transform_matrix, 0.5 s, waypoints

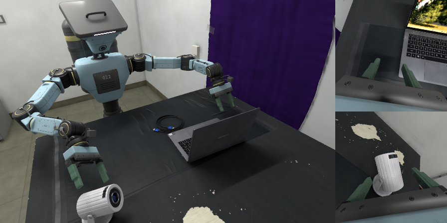R 730 -202 123, 87 10 -49, 45 -60 67, 110. L 565 522 93, 55 5 -83, -6 -99 -10, 60. Camera 1222 -149 634, -77 37 -53, 46 89 -6
right matrix: 0.224 0.447 0.866 0.730 0.796 -0.597 0.102 -0.202 0.563 0.666 -0.489 0.123; gripper: 0.110
left matrix: 0.833 -0.064 0.550 0.565 -0.109 -0.993 0.051 0.522 0.542 -0.103 -0.834 0.093; gripper: 0.060

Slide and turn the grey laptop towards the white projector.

right matrix: 0.221 0.443 0.869 0.774 0.793 -0.600 0.105 -0.194 0.568 0.665 -0.484 0.087
left matrix: 0.834 -0.064 0.549 0.564 -0.110 -0.993 0.051 0.521 0.541 -0.102 -0.835 0.069; gripper: 0.000
